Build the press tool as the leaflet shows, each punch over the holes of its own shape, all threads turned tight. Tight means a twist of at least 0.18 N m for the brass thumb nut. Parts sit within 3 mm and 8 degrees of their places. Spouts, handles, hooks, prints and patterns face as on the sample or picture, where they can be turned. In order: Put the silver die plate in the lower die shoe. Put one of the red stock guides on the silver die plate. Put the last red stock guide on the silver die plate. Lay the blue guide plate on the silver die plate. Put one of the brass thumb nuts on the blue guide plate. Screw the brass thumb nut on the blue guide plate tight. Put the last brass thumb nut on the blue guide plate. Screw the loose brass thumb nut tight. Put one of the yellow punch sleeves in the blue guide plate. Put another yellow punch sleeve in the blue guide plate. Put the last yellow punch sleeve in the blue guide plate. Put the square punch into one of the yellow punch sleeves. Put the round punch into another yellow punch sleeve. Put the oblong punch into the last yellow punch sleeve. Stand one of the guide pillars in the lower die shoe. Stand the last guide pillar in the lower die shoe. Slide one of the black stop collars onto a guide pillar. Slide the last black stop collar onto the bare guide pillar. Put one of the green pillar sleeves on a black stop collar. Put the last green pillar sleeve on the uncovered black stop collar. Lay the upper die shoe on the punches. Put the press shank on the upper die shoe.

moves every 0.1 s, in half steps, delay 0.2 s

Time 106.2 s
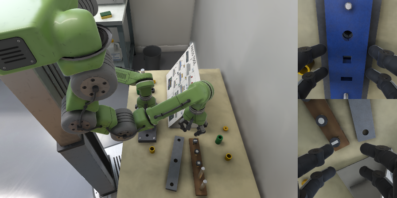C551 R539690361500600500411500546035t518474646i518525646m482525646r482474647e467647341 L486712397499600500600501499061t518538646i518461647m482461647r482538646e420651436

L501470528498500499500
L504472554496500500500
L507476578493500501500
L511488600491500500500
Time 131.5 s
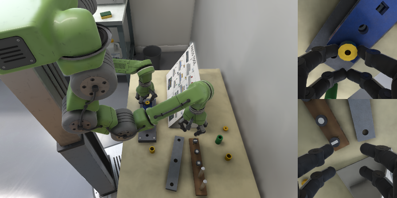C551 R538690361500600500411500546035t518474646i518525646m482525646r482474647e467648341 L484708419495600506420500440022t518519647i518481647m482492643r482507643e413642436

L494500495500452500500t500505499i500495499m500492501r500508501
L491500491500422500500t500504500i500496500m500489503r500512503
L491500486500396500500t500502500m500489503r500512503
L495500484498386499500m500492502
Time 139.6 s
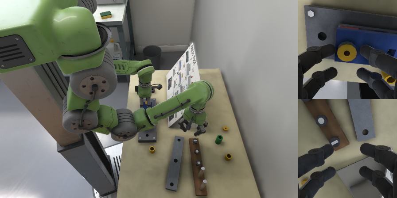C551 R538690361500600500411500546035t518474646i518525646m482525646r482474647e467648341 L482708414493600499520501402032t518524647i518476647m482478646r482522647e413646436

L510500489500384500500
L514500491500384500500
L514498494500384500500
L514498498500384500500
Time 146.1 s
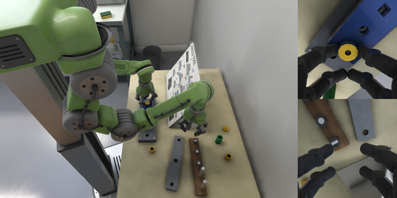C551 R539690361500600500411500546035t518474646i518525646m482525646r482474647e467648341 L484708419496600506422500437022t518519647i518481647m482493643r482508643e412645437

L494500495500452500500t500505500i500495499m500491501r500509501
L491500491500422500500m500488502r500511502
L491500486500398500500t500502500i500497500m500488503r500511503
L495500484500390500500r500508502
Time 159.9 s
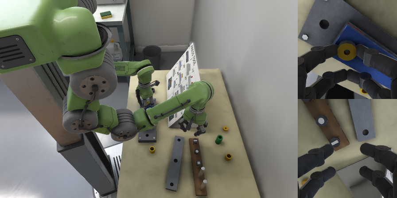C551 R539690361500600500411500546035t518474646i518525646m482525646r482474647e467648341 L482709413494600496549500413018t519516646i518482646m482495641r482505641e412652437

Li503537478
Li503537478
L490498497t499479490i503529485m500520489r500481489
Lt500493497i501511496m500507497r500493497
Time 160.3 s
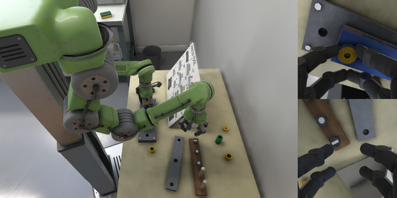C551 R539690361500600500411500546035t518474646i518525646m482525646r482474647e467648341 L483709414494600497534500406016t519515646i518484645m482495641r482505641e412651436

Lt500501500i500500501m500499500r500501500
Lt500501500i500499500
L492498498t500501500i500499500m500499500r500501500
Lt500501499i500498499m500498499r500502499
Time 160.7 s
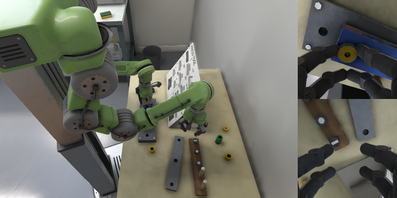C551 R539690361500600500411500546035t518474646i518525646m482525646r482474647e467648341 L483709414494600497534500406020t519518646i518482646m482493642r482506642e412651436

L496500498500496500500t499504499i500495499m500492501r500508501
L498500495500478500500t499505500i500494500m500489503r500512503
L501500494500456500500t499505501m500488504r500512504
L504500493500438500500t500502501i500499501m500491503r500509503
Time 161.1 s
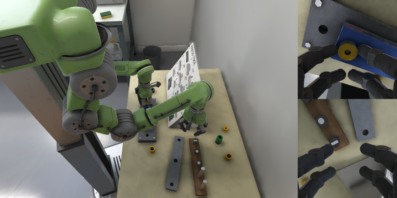C551 R538690361500600500411500546035t518474646i518525646m482525646r482474647e467648341 L482709413494600497541500409029t519522646i518477646m482487643r482513643e412651437

L504500493500430500500m500494502r500506502
L505500494500436500500t500499500r500504501
L505500496500448500500m500498501
L502500496500470500500
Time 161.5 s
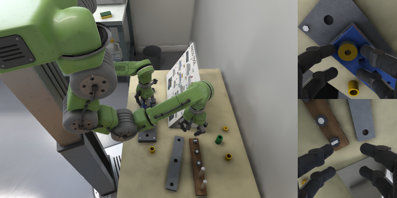C551 R538690361500600500411500546035t518474646i518525646m482525646r482474647e467648341 L483709412496600495575500433033t519524647i518476647m482478646r482522646e412653437

Lm500499500
hold
hold
hold
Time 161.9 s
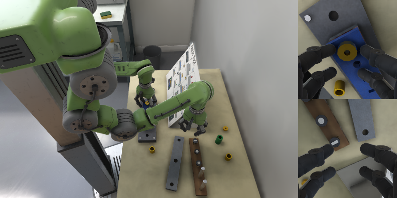C551 R538690361500600500411500546035t518474646i518525646m482525646r482474647e467648341 L484709412497600494586500448032t518524647i518476647m482477647r482523646e413653436

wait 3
L497502501500504500500t500494500i500505500m500506500r500495500
L497502501500508500500t500489500i500511500m500511500r500490500
L497502501500510500500t500488500i500512500m500512500r500489500
L497502501499510502500t500495498i500508497m500508497r500493497
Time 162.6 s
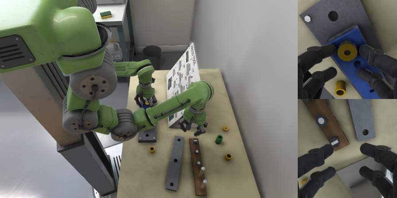C551 R538690361500600500411500546035t518474646i518525646m482525646r482474647e467648341 L484709412496600494584500446027t518521647i518478646m482479647r482521646e413653436

L496502500499508502500t500485492i500524488m500520489r500480490
L497504501498510499500t500474485i500538477m500531479r500469480
L496502503498522499500t500471483i500539475m500530479r500470480
L494500503500532500500t500470484i500541475m500528482r500472482
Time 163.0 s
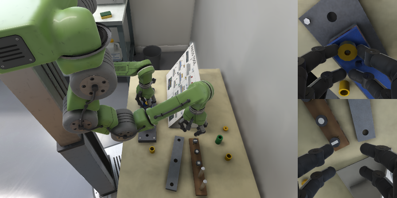C551 R539690361500600500411500546035t518474646i518525646m482525646r482474647e467648341 L484709412496600494580500440018t519517646i518483646m482495641r482506641e412653436

L494500503500536500500m500527483
L495500504500536500500
L495500504500532500500
L496500503500526500500
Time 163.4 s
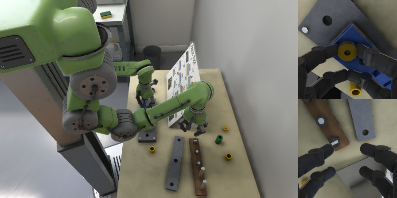C551 R538690361500600500411500546035t518474646i518525646m482525646r482474647e467648341 L483709412495600495565500424017t520516646i518483645m482496641r482505641e412653436

L497500501500516500500
hold
hold
R512504499501506498500t500499500i500501500m500501500r500499500 L498498499t498477489i501532483m500521487r500479487
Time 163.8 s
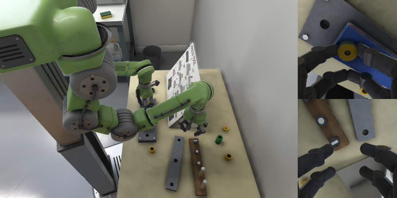C551 R538690361500600500411500546035t518474646i518525646m482525646r482474647e467648341 L482709413494600496553500415017t521516646i518483645m482496641r482505641e412652436

R530508498499516497500 Lt499492497i500512496m500508496r500492496
R555516499500530496500 Lt500501500i500499500m500500501r500500501
R578526502501542494500 Lt500501500m500499500r500501500
R595532513502552492500 L500498500t500502500i500499500m500499500r500501500
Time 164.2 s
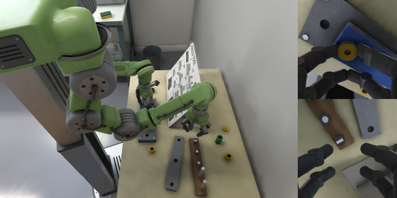C551 R543692361501600500415501553036t518474646i518526646m482526646r482474647e470649342 L482709413494600496553500415019t521517646i518482646m482495642r482506642e412652436

R604534530503558490500 Lt500502500i500499500m500498499r500501499
R605536546504562488500 Lt499505500i500495500m500492501r500507501
R602538555504562488500 Lt499505500i500494500m500487503r500512503
R598538558506562488500 L497494501t498503500i500494500m500487503r500513503
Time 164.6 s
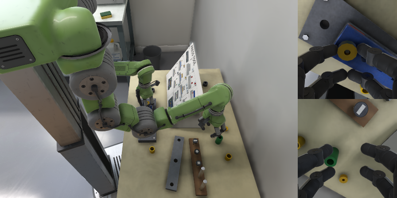C551 R565699365506600500443504582036t518474646i518526646m482526646r482474647e485651346 L483709413494600496553500415024t521520646i518480646m482493642r482508642e412652436

R595540556509560487500 L499486502500496500500i500499500m500490503r500510503
R582542545508552489500 L509476509501488498500m500494502r500506502
R562542532506540492500 L522470518503476499500m500496501r500504501
R537536519504526493500 L540462528504462500500t500501501m500498501
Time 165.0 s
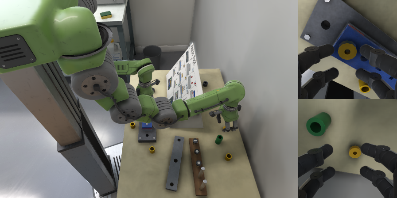C551 R586708377512599499484502599037t518474646i518526646m482526646r482474647e503647353 L483707413494600496555500416033t519524646i518475646m482479645r482521646e413651436

R518526509503512495500 L553458537505448498500
R505514503502504496500 L565458545505436498500
L569460550506432497500
L565466545505438496500
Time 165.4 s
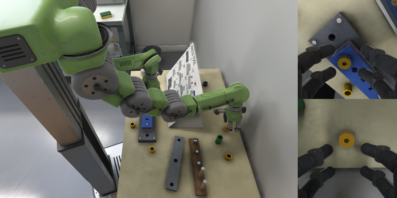C551 R594716381515599499501500600037t518474646i518526646m482526646r482474647e512641357 L495698422496600497583501444033t519525647i518476646m482476647r482524646e422650433

L552472538504448497500
L535480527504464497500
L521486516502478496500
L508492506501490498500
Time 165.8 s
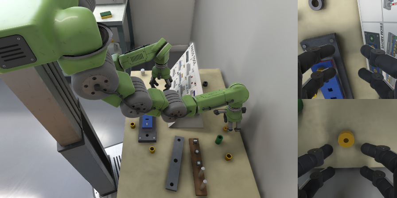C551 R594716381516599500501500600037t518474646i518526646m482526646r482474647e512642357 L507692430499600499597501477033t519525647i518476646m482476647r482524646e432650432

hold
L498500499
hold
hold
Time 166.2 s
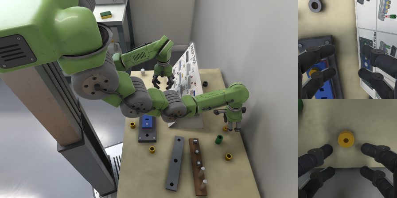C551 R594716381516599500501500600037t518474646i518526646m482526646r482474647e512642357 L509691431500600500599500484033t519525647i518476646m482476647r482524646e434649432

R498504499
R498510499
R497520496
R497528496
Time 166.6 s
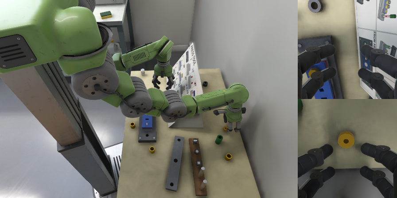C551 R594717381516599500501500600037t518474646i518526646m482526646r482474647e512642357 L509691431500600500599500484033t519525647i518476646m482476647r482524646e435649432

R498526499
R498516499
R498508499
hold
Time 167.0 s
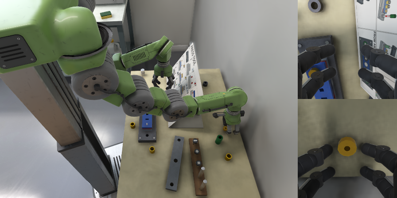C551 R594723380516599499501500600037t518474646i518526646m482526646r482474647e513641357 L509691431500600500599500484033t519525647i518476646m482476647r482524646e434649432

hold
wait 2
R497498501t500502500i500498500m500498500r500503500
R497500501t500507500i500492500m500492500r500509500
Rt500511500i500488500m500488500r500512500
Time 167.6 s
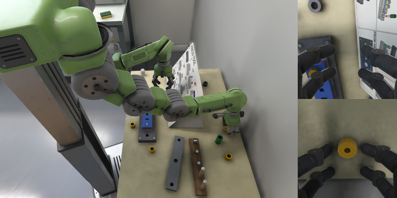C551 R594723380516599500501500600036t518474646i518526646m482526646r482474647e513641357 L509691431500600500599500484033t519525647i518476646m482476647r482524646e434649432

Rt500511500i500488500m500488500r500513500
Rt500509500i500495500m500495500r500506499
R496498498t500498500i500501500m500495500r500505500
R496492498t500507497i500487495m500491496r500509496
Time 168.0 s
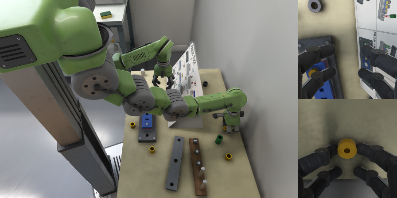C551 R594723381516599500501500600020t518482647i518518647m482515647r482486647e514641357 L509691431500600500599500484033t519525647i518476646m482476647r482524646e434649432

R497482501t500515493i500475489m500481491r500519491
R497464501t500522490i500468484m500475486r500526485
R493450496500498500500i500470485m500480489r500520488
R477442488499488502500t500522490i500470485
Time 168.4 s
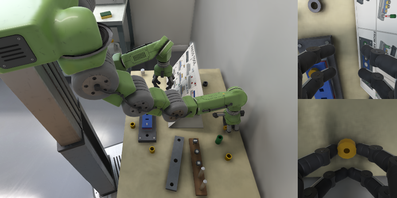C551 R594719381516599500501500600018t518483647i518517646m482506643r482495643e512642357 L509691431500600500599500484033t519525647i518476646m482476647r482524646e434649432

R458442480498474504500r500519489
R433454469495458504500
R411466458495446506500
R399478452494436508500
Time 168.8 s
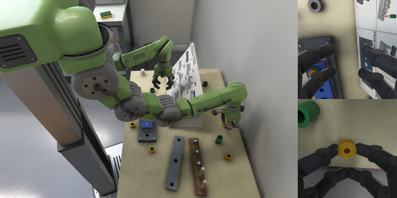C551 R586708376514599501482501598018t518483646i518517646m482506643r482495643e503647353 L509691431500600499599500484033t519525647i518476646m482476647r482524646e434649432

R393484451494430508500
R387490457495428509500
R384494467495426509500
R381498478496422507500
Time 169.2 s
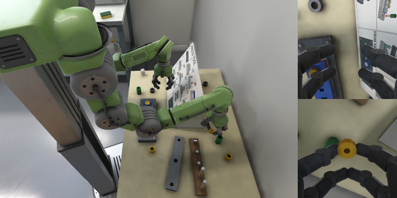C551 R566704367510599503443503582018t518483646i518517646m482506643r482495643e488653347 L509691431500600500599500484033t519525647i518476646m482476647r482524646e435649432

R379500486498420508500
R377500490498420508500
R377500494501420507500
R380500505503422506500
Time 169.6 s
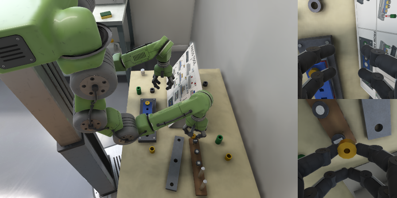C551 R537703363502600505405501530018t518483646i518517646m482506643r482495643e462655340 L509691431500600500599500484033t519525647i518476646m482476647r482524646e435649432

R382500515503422506500
R387500531504424505500
R393498546506428505500
R396496556509432505500
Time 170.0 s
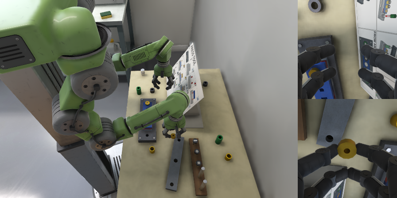C551 R514703365497600506402498480018t518483646i518517646m482506643r482495643e447653335 L509691431500600500599500484033t519525647i518476646m482476647r482524646e435649432

R400496563509434505500
R410498559507440504500
R425500549507452504500
R447502536507466504500
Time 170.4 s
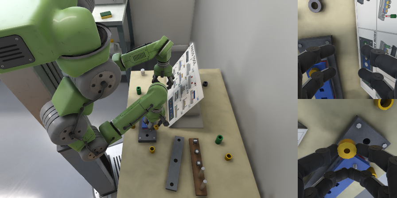C551 R492702377491599508425498434018t518483646i518517646m482506643r482495643e440650324 L509691431500600500599500484033t519525647i518476646m482476647r482524646e435649432

R467502524505478503500
R485500512
R494500503502498501500
hold
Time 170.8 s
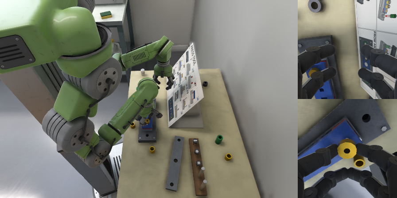C551 R483702384487599509441500419018t518483646i518517646m482506643r482495643e443650319 L509691431500600500599500484033t519525647i518476646m482476647r482524646e435649432

hold
R498504499
R498508499
R498512499501500498500
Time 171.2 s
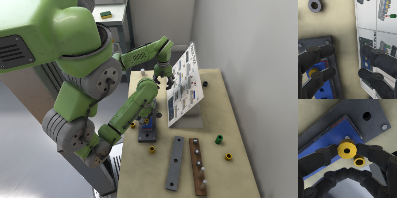C551 R482703384487599509442500419018t518483646i518517646m482506643r482495643e443650319 L509691431500600500599500484033t519525647i518476646m482476647r482524646e435649432

R498514499
R498514499
R500514500
R499508502
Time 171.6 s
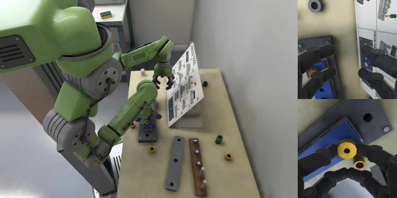C551 R482705384488599510442501419018t518483646i518517646m482506643r482495643e442650318 L509691431500600500599500484033t519525647i518476646m482476647r482524646e435649432

R498504499
R498502499
hold
hold
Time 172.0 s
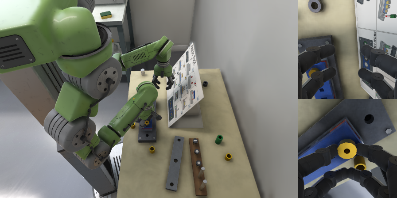C551 R482707384488599510442501419018t518483646i518517646m482506643r482495643e442651318 L509691431500600500599500484033t519525647i518476646m482476647r482524646e435649432

R498504499
R500506500500504500500
R502506501500526500500
R504504505500556500500
R509504505500586500500
R512504504500606500500
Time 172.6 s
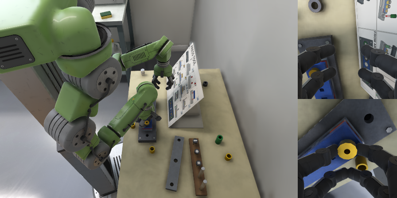C551 R482707385489599511435501424018t518483646i518517646m482505643r482495643e442651318 L509691431500600500599500484033t519525647i518476646m482476647r482524646e435649432

R514504503500616500500
R513504500500618500500
R513504496499618502500
R513504493499618502500
